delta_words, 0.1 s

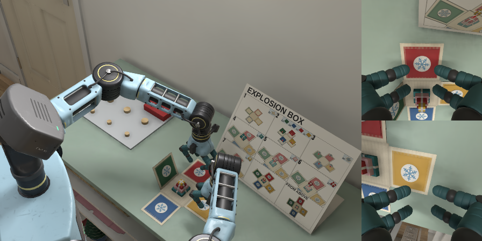R 90 1080 757, -16 98 7, 84 18 -51, 30, tips 19 -23 109, 19 23 109, -19 23 109, -19 -23 109. L 66 1075 935, 0 100 0, 75 0 -66, 34, tips 19 25 110, 19 -25 110, -19 -25 110, -19 25 110. Base. Camera 1121, 0 68 73, 100 0 0

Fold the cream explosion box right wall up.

R right 1 down 18 away 1t500500501i500500500m500500500r500500500 L left 1 down 23 tipaway 0 close 1t500500500i500500500m500499500r500500500 B500500500
